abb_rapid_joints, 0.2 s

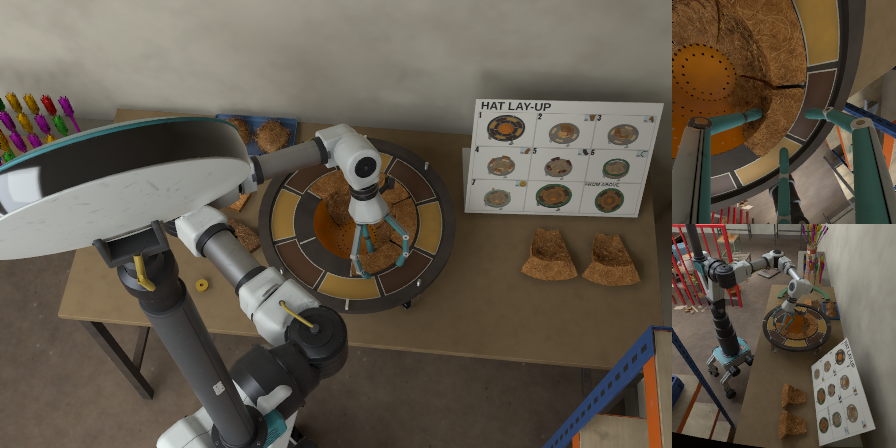R joints 93 -6 97 114 -109 -84 92, 182 -494 121, -37 12 -92, -88 29 39, 74, tips 0 -45 200, 37 21 200, -37 21 200. Torso joints 310. Base. Camera -358 68 1748, 37 -30 -88, -67 -75 -2
MoveAbsJ [92.6,-5.6,96.9,114.0,-108.5,-84.0,91.9], vmax, fine, tool0;
g_MoveTo 73.9;
Set_thumb [0.0,-44.6,199.8];
Set_index [37.1,21.0,199.8];
Set_middle [-37.1,21.4,199.6];
Set_torso [310.1];
Set_base [0.0,0.0,0.0];

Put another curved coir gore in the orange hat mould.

MoveAbsJ [94.0,-5.7,96.2,113.6,-110.3,-84.4,92.5], vmax, fine, tool0;
g_MoveTo 70.7;
Set_thumb [0.0,-38.6,198.8];
Set_index [37.1,20.9,199.9];
Set_middle [-37.3,21.0,199.5];
Set_base [-0.1,0.0,0.0];
